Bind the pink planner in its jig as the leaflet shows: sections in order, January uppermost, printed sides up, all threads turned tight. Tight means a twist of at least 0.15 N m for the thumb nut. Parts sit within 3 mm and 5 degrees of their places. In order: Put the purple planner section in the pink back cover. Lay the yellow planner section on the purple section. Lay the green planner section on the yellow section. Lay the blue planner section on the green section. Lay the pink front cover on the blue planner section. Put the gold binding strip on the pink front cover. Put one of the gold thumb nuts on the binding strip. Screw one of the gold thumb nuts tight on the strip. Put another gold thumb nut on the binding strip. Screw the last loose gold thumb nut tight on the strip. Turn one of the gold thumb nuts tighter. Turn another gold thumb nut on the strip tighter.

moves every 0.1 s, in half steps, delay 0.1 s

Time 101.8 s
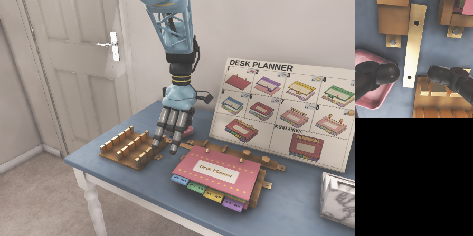C527 R502599415499600497456497410033t500470658i530616665m500527660r470619662e483474318

R500514500i500506495r500503497
R498510500r500503497
R500506500
Ri500505496
R500502500i500505496
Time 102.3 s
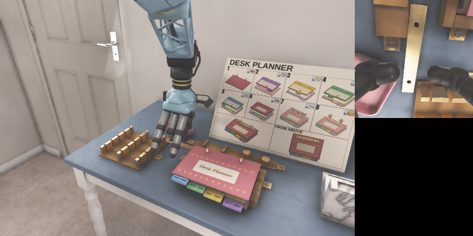C527 R502601415498600496456496410033t500470658i530618663m500527660r470624657e483476319

Ri500505496
Ri500504496
R500500500500502500500t500502500i500503497m500498500
R503512496500512500500t500501499m500499499
R505524495498520500500t500505498i500499501m500493497r500497503
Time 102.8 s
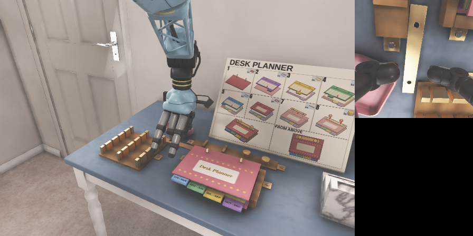C527 R502602415498600496455496411032t500471658i530624658m500526660r470625657e483477319

R503530496498516500500t500501500i500501499m500499500r500500501
R500524500m500499500
R500520500t500505498i500497503m500492497r500498501
R502516498t500500501i500501499m500500501r500501499
R500512500t500501499i500499500m500499500
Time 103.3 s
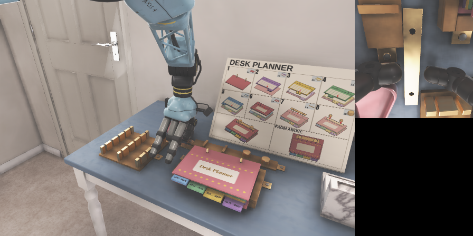C527 R503608415498600496447495415023t500474657i530624658m500520658r470621660e483480321

R500510500t500500501i500501499m500504503r500503497
R500508500i500504496m500502501r500504496
R500508498i500503497
Ri500504496
Ri500504496
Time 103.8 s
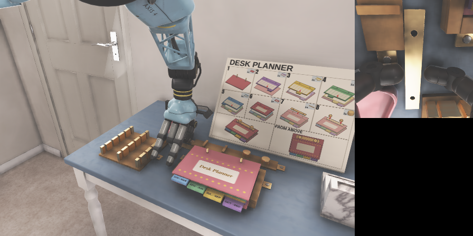C527 R503610415498600496447496415024t500475657i530622660m500523660r470621660e483481321

Rt500499502i500503497
hold
Ri500503497
Ri500503497
Rt500501502i500505495m500498500r500504497
Rt500500501
Rt500504499i500503497m500491497r500501499
Rt500509496i500499500m500485492r500496504
Rt500512495i500496503m500482490r500493506
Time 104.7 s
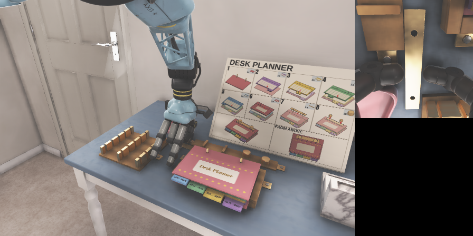C527 R503610415499600496447496415021t500476657i530619662m500520660r470624658e483480321

Rt500509497i500495504m500489495r500493506
Rt500495504i500514488m500511506r500505496
Ri500512490
Rm500513507
Rt500494504
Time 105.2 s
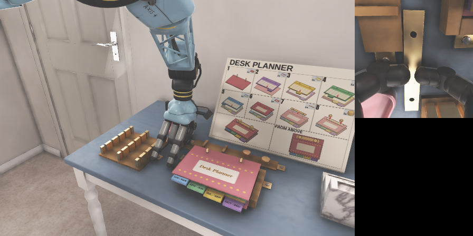C527 R503610414498600496447495415009t500482655i530622659m500515657r470621661e483481321

Rt500494504
Rt500499503m500499500r500502498
Rt500500502i500499500m500498499
Rt500504500i500497502m500493497r500499500
Rt500507498i500494505m500488494r500496503
Rt500509496i500492506m500485492r500493506
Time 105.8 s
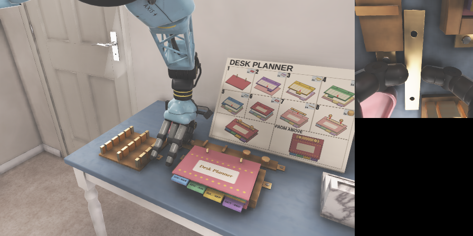C527 R503610415498600496447496415013t500481656i530623658m500518659r470622660e483481321

Rt500506498i500492506m500489495r500493505
Ri500492506r500495504
Rt500493504i500507495m500509505r500509492
Rt500493504i500508494m500509505r500510491
Rt500493504i500509493r500510491
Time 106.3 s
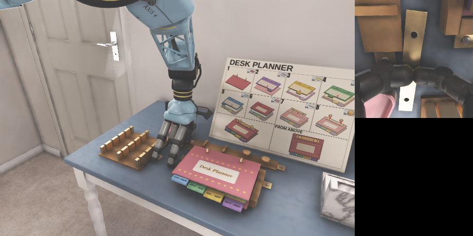C527 R503610414498600496447495415000t500488654i530615664m500509656r470616665e483481321

Rt500493504i500504496r500505495
Rt500494504m500501501r500501499
R500500500t500494505i500501499
Rt500494505
Rt500494504
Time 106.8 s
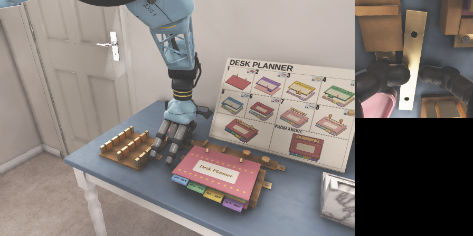C527 R503610414498600496447496415010t500483656i530624657m500517660r470625656e483481321

hold
hold
R500500500t500493503m500503500
R500496500t500488503m500506500
R500494500t500487503m500507500
R500494500t500489502m500505500
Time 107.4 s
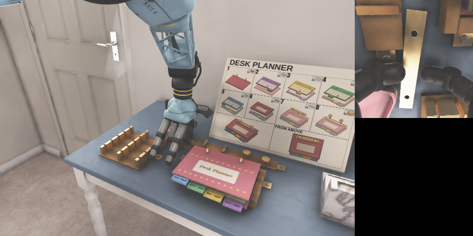C527 R503609415498600496447495415018t500477659i530625657m500519660r470625657e483480321

Rt500496500
hold
R500502502t500504498
R500506502t500505498
R498510500t500505499
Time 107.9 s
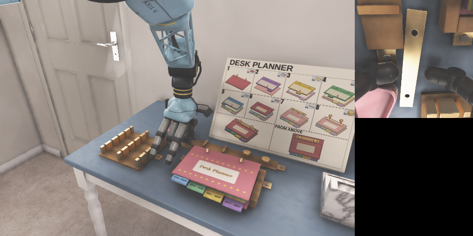C527 R503609415498600496447495415031t500469659i530625657m500524660r470625657e483480321

R498512498
R498510498t500502500
R497512495
R495512493
R494512491t500501501
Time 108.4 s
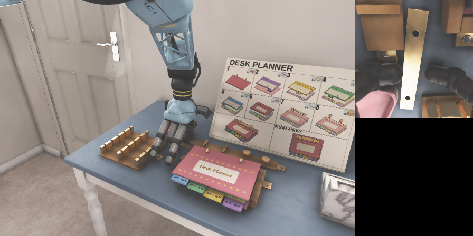C527 R503610415499600496447496415026t500474657i530625657m500524660r470625657e483480322

R494510491t500501502
R493510493
R495510493t500501503
Rt500500502
R501506496
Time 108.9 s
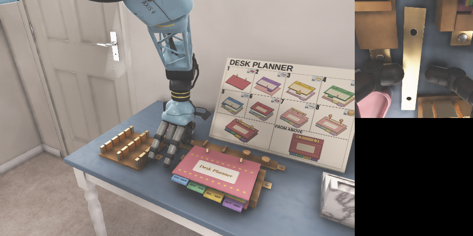C527 R501611414499600496447496415024t500476657i530625657m500524660r470625657e483480321

Rt500498502
Rt500500502m500498500
R502506498t500503501m500495500
R502508500t500504501
R504508501m500495500
Rt500503501
R502508498t500499500i500499501m500498499r500499501
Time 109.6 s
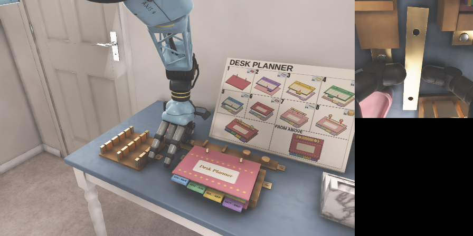C527 R502611414499600496447496415017t500479657i530625657m500519660r470625657e483480321

Rt500500499i500495504m500495497r500496504
Ri500493506r500494505
Rt500501500i500493506m500495498r500493506
Ri500492506m500496499r500492506
Rt500502500i500493505m500496499r500492506
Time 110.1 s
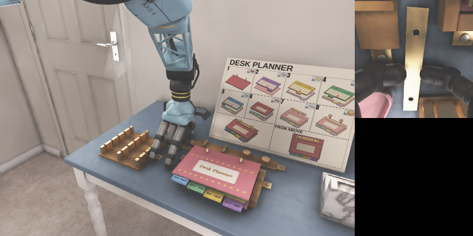C527 R502611414498600496447496415015t500479656i530619662m500517659r470621660e483480321

Rt500503500i500494505m500495498r500492506
R502504498i500492505m500494498r500492506
R502502498
R502500500t500505499i500496503m500492497r500492505
R502498500t500506498i500492505m500491496r500492505
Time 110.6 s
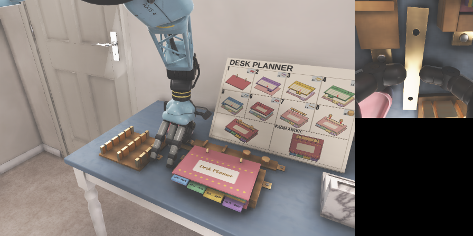C527 R502610414498600495448495415015t500479657i530611668m500517660r470615664e483480322

R502494500i500492505r500492505
R502490500t500505498i500495503m500492497r500492505
R502486502i500494503m500494497r500492505
R502484502t500504498i500494503m500496498r500492505
R502482502t500503499i500496502m500497499r500492505
